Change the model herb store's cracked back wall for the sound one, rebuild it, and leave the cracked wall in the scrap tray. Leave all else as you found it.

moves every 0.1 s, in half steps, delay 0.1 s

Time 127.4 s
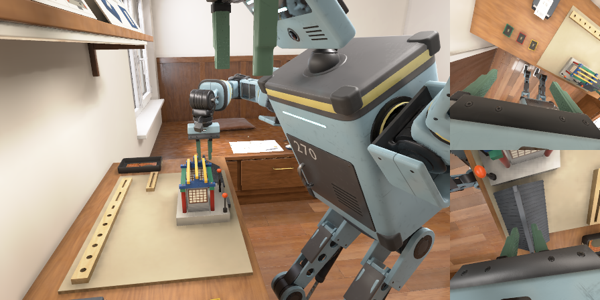C520 R477600502500600500401500489027e513543570 L501509346500600499463500593110e562491315

R499506498
R500504500
hold
R500500500
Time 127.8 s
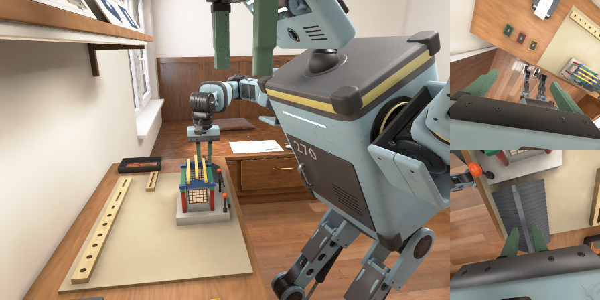C520 R477602502500600500401500489027e513544570 L501509346500600499463500593110e561491315

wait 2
R502514499
R502528499500500500493
R500528500
R500520500
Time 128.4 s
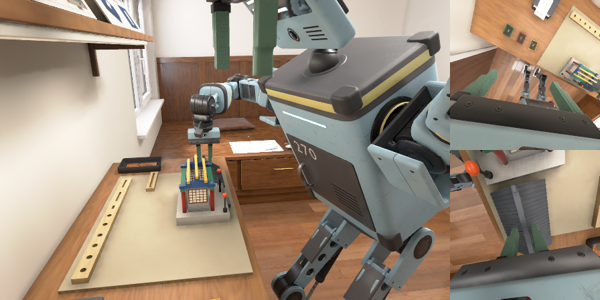C520 R477605502500600500401500489027e513544570 L501509346500600499463500593110e561491315

hold
R500502500
R500500500500500500480
hold
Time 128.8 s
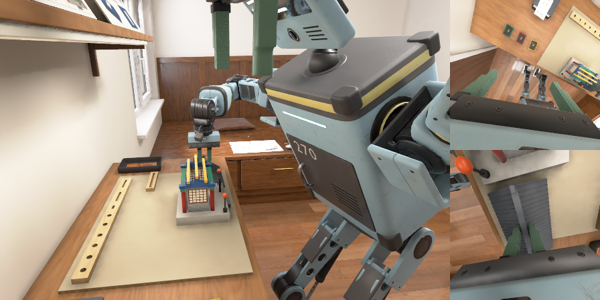C520 R477607502500600500401500489020e512544570 L501509346500600499463500593110e561491315

hold
hold
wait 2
R500478500
R500452500
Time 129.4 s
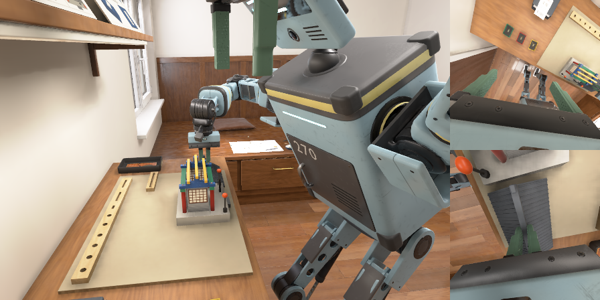C520 R477607502500600500401500489011e512544570 L501509346500600499463500593110e561491315

R499428498
R499410496
R498402491
R499404486
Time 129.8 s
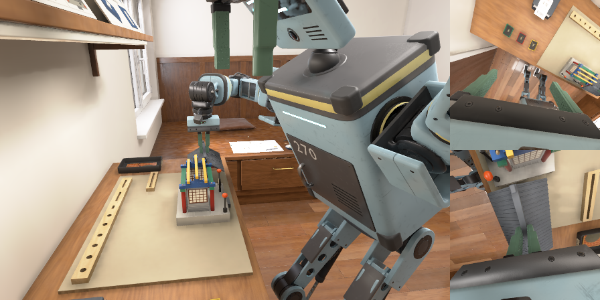C520 R477590502500600500401500489011e512543570 L501509346500600499463500593110e561491315

R497408472
R497418457e440462468 Le500500500
R496436435
R494456416
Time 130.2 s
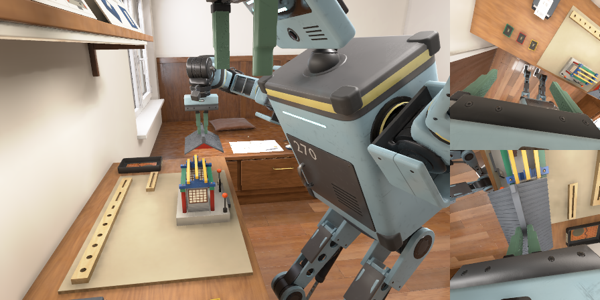C520 R476571494500600500401500489011e503537565 L501509346500600499463501593110e561491315

R495480405
R495496401500500500500
R495508401e431460420
R494514404e441464419
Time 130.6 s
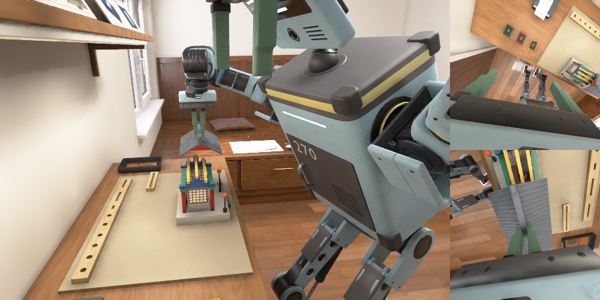C520 R475567473500600501401500489011e485527550 L501509346500600499463501593110e561491315

R494520406
R494526414
R497526434
R497524460
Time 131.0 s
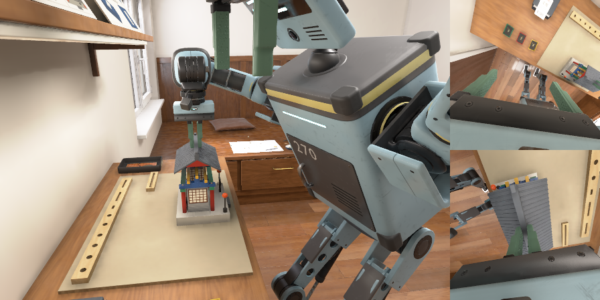C520 R474571453500600501401500489011e473521531 L501509346500600499463501593110e561491315

R498520481
R499512496
R500508500
hold
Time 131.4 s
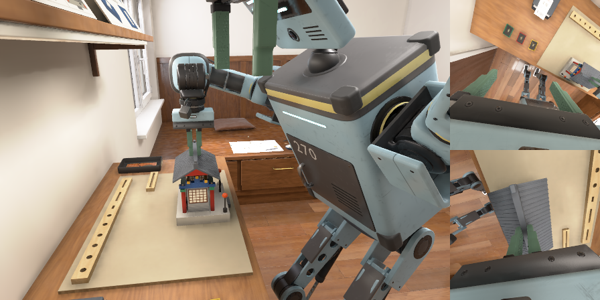C520 R474575449500600501401500489011e470522526 L501509346500600499463500593110e561491315

hold
hold
R501504502
R501508502
R500512500497500500500
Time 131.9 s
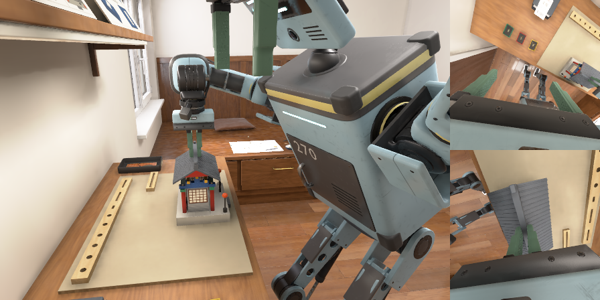C520 R474576450500600501401500489011e470522526 L501509346500600499463500593110e561491315

R500514500
R501514502500500500500
R500512500
R500510500
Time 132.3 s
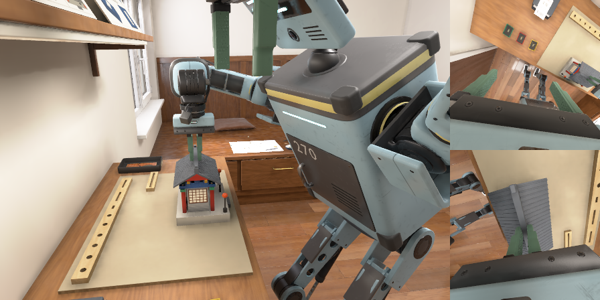C520 R474579450500600500401500489011e470524526 L501509346500600499463500593110e561491315

R500508500e501496502
R500506500
hold
R500504500
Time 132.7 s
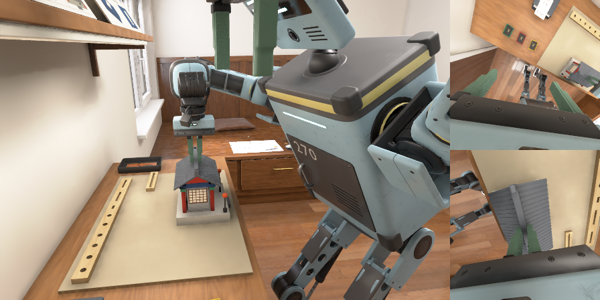C520 R474580450500600501401500489011e470524526 L502509346500600499463500593110e561491315

hold
hold
R500504500498500501516
hold
hold
